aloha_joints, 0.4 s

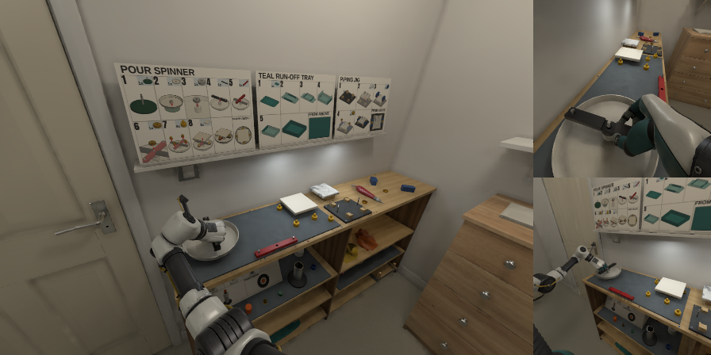R joints 48 -10 57 -49 -86 114, 665 -253 84, 51 -6 -86, -18 -98 -4, 8, tips 15 32 124, 15 64 125, 6 45 62, -10 43 56, -22 42 51. Torso joints 345. Base. Head -38 24. Camera 85 -59 618, 71 -56 -44, -61 -79 2
[0.834, -0.180, 0.997, -0.863, -1.497, 1.983, 0.08, 0.015, 0.032, 0.124, 0.015, 0.064, 0.125, 0.006, 0.045, 0.062, -0.010, 0.043, 0.056, -0.022, 0.042, 0.051, 0.345, 0.000, 0.000, 0.000, -0.655, 0.419]

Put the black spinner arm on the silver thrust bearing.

[0.834, -0.181, 0.997, -0.862, -1.497, 1.983, 0.14, 0.015, 0.027, 0.124, 0.015, 0.068, 0.125, 0.006, 0.045, 0.063, -0.010, 0.043, 0.056, -0.021, 0.042, 0.051, 0.345, 0.000, 0.000, 0.000, -0.655, 0.420]
